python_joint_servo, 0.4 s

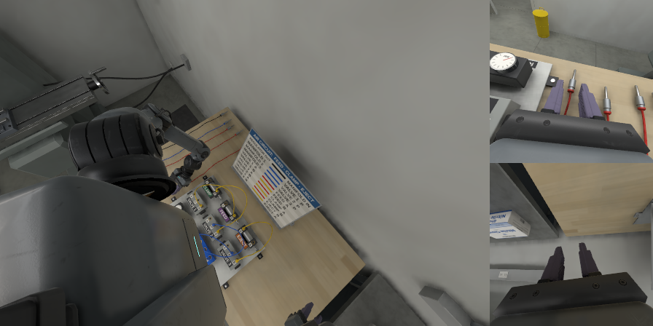R joints -49 22 -5 130 7 -38 4, 299 -277 216, 68 1 -73, -18 97 -16, 31. L joints -8 50 -56 64 -74 -9 103, -100 391 30, -78 -25 -58, -30 95 0, 31. Torso joints 737. Base. Head 68 69. Camera 181 52 964, 14 34 -93, 93 -37 0
right.servo_j([-0.857, 0.392, -0.088, 2.271, 0.122, -0.658, 0.073])
right.gripper.move(0.031)
left.servo_j([-0.144, 0.865, -0.977, 1.119, -1.294, -0.152, 1.799])
left.gripper.move(0.031)
torso.move(0.737)
base.move(0.000, 0.000, 0.000)
head.move(1.186, 1.201)

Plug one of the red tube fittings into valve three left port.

right.servo_j([-0.857, 0.392, -0.089, 2.269, 0.121, -0.656, 0.074])
left.servo_j([-0.138, 0.836, -0.989, 1.066, -1.277, -0.151, 1.770])
left.gripper.move(0.000)
head.move(1.185, 1.201)
